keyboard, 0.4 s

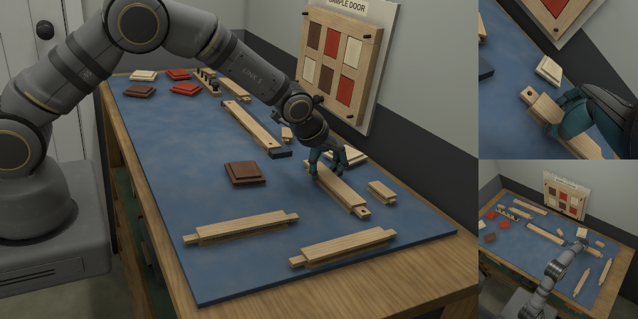R 215 455 754, 3 100 1, 93 -4 36, 29, tips 13 17 104, 18 58 105, 3 59 105. Base. Camera 482, 3 49 87, 100 -6 0

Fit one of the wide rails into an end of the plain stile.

> a19 r45 w8 k1 e8 x15
